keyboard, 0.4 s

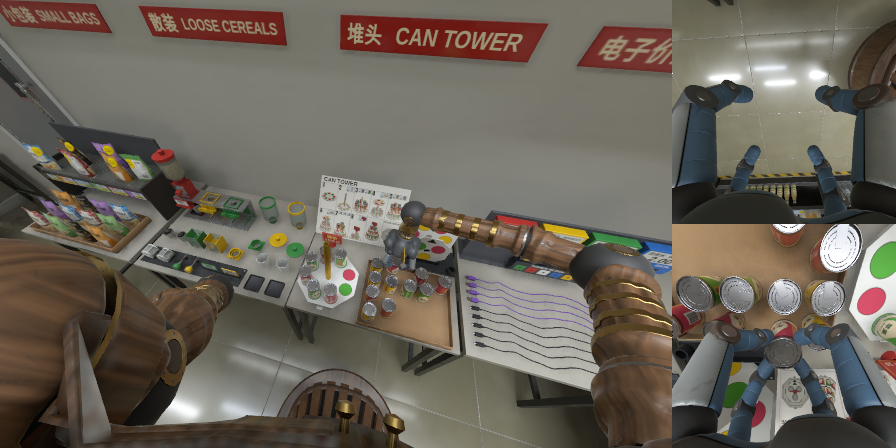R 247 800 481, 0 100 0, -52 0 85, 45, tips 0 -33 178, 32 0 177, 0 32 178, -33 0 178. L -749 907 143, 0 100 0, 89 0 45, 120, tips 0 70 179, 69 0 179, 0 -69 179, -69 0 179. Base. Camera 933, 0 76 65, 100 0 0

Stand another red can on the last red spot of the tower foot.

R> a46 r42 q12 x15
